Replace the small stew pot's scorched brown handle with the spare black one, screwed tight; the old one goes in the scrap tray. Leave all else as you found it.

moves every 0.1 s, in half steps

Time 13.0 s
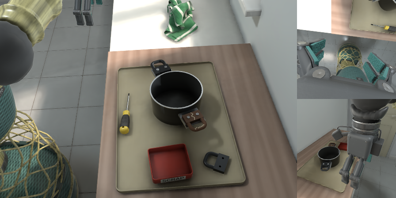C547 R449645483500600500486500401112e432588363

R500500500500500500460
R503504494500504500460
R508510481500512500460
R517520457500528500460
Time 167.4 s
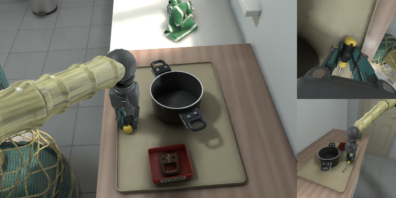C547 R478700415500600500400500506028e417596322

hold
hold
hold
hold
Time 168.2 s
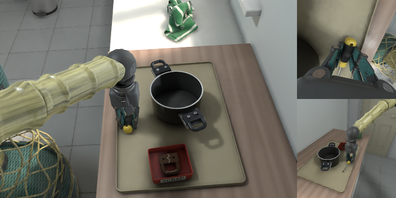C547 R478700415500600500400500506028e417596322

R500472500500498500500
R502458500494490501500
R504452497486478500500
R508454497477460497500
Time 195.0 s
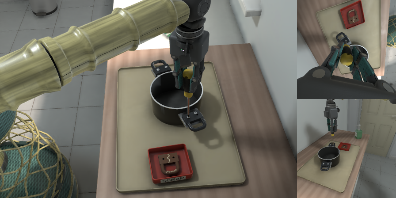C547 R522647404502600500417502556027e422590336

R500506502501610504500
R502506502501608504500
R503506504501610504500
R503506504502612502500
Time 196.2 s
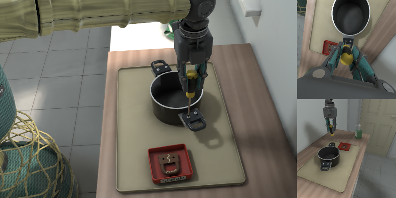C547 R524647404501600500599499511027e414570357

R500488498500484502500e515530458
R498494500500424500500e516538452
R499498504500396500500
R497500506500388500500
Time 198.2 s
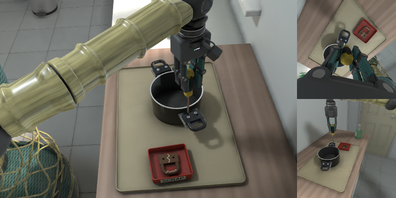C547 R522646402500600500415500447027e427603330

R504500499498398500500
R504498499500396500500
R504500501500396502500
R504500501498398502500
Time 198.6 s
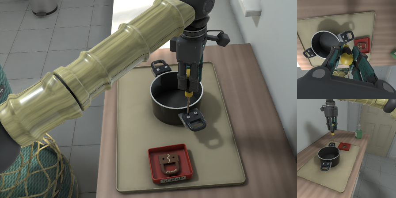C547 R523646402500600500477500403027e429609329

R502500502498410500500
R500500502500448500500
hold
hold
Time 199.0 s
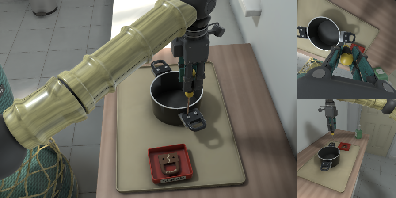C547 R523646402500600500519500402027e431611329

hold
hold
R502498500
R504500499
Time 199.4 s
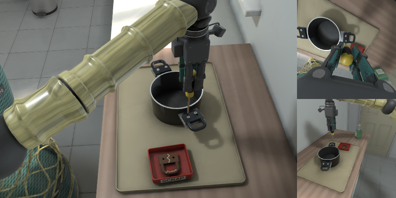C547 R524646402500600500519500402027e431611329

R502506500500508498500
R500512500500522498500
R496510499500554500500
R496504499500586500500
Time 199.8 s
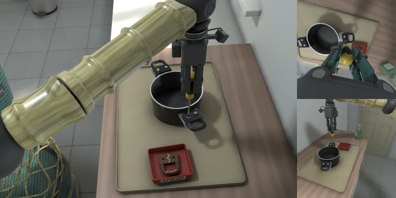C547 R524648402501600500490500401027e430610328

R494504501500600500500
R494504501500602500500
R494504501500602502500
R496504503502604502500
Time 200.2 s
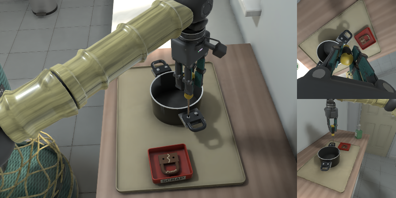C547 R522648402501600500424501436027e428605329

R496504503500602502500
R495504505500602502500
R495504505500604502500
R497504504500606502500
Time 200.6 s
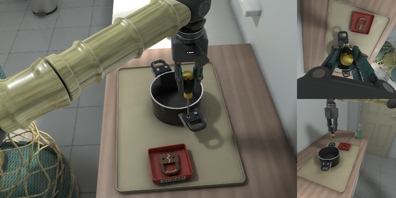C547 R522648403502600500400501508027e425600330

R499504504500606502500
R499504506500608502500
R499504506500608502500
R501504506500608502500
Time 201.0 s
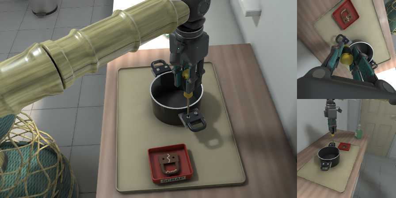C547 R522648404502600500437501577027e423593334

R501504506503608504500
R503504506502608502500
R503504506502606502500
R503504504502608502500e490464534
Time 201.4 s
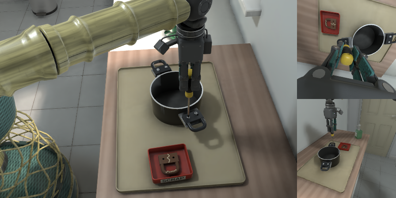C547 R523648404501600500513500599027e421586340

R504504503502612502500
R504504503502614502500
R504504501502614502500
R506504499502612500500
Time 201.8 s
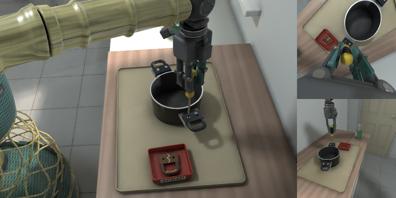C547 R524648404500600500583500556027e418578347

R504504497500610500500
R504496497500590500500
R502488498498558500500
R500488500498494500500
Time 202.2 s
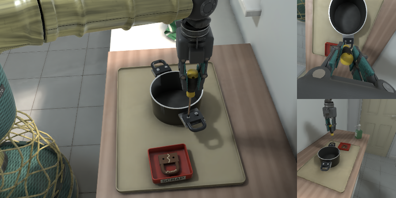C547 R524647404500600500600500505027e416573354

R497492504500428500500
R497498504500396500500
R496500503500388500500e511530464
R494500503500388500500
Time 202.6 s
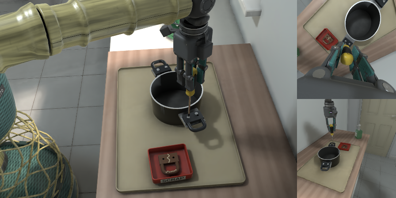C547 R523646404500600500568500573027e418578348

R494500503500388500500
R494500499500388500500
R496500501500390502500
R496498501498392502500
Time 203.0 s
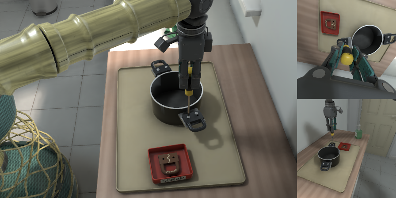C547 R522646404500600500491500600027e421586340

R496500499498392500500
R496500497500392500500
R497498494500394502500
R499500496498394502500
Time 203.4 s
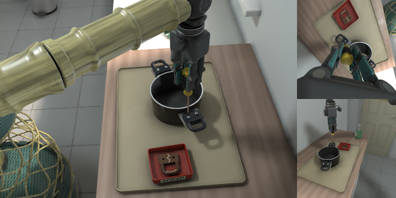C547 R522646403500600500422500562027e423593335

R499502496500394500500
R499500496500396500500
R499500496500396500500
R502500498498398500500
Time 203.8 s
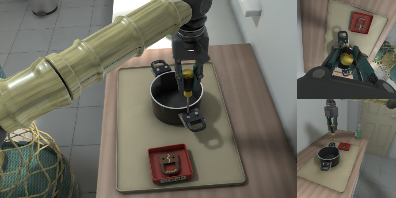C547 R522646402501600500401501488027e425600331

R504500497498398500500
R504498497498396502500
R504500499500396502500
R504500499500398500500
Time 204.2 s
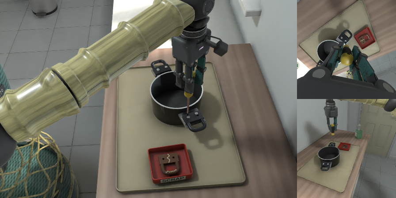C547 R523646402500600500437500422027e428606329

R504500501500398500500
R504498501498396500500
R504500503498396500500
R504500503498416500500
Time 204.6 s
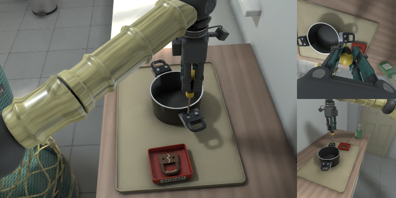C547 R524646402500600500509500400027e430610329

R500498502500456500500
hold
hold
hold
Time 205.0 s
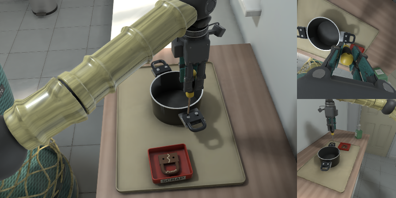C547 R524646402500600500520500402027e431612329

R500508502500510500500
R500516500500524500500
R500512498500556500500
R496504499500586500500
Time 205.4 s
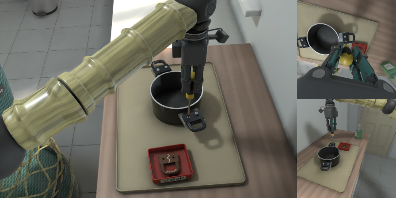C547 R524648402500600500489500401027e431611328

R494506499500600500500
R494506501500602500500
R496506501500602502500
R496506501500602502500
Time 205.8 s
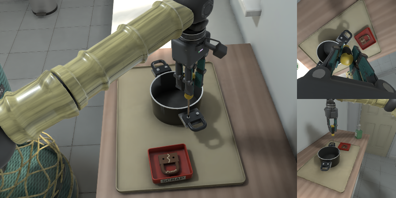C547 R523648402501600500424501435027e428606329

R494506503500604502500
R494506503500604502500
R495506505500604502500
R497506506500604502500
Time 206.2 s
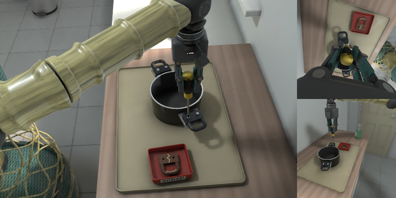C547 R522648402502600500400502508027e425600330

R497506506501606504500
R499506506501608504500
R499506506501608504500
R499506506502608502500
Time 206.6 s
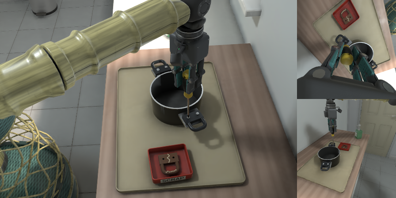C547 R522648403501600500436501577027e423594334

R499506506502610502500
R501506506503608504500
R503506506503608504500
R505506505502610502500
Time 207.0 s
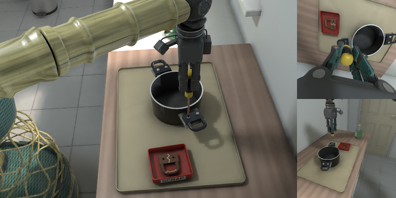C547 R522648404501600499513500599027e421587339

R505506505502612502500
R504506503502614502500
R506506501502614502500e489464540
R506506499502614500500
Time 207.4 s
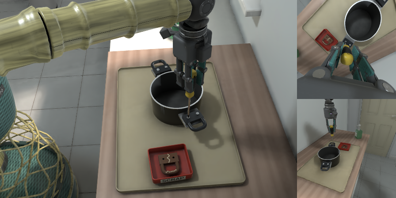C547 R524648404500600500583500556027e418579347

R506504499500612500500
R504498497500590500500
R504490497500560500500
R500488500498496498500
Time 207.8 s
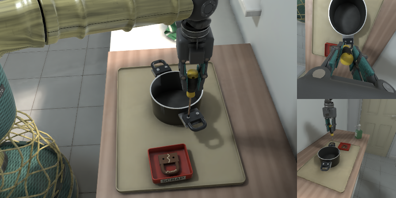C547 R525647404500600500600500505027e416574354

R497492504498428498500
R495498505500394500500
R496500503500388502500
R494500501500388502500
